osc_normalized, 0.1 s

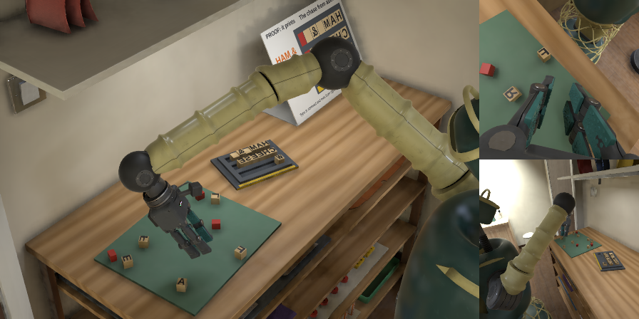R 625 173 91, -45 -24 -86, -46 89 -1, 26. Base. Camera -11 1078 1150, 41 -69 -60, -86 -51 0

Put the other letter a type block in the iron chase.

[-0.001, 0.108, -0.014, 0.001, 0.000, -0.030, 0.54, 0.000, 0.000, 0.000]
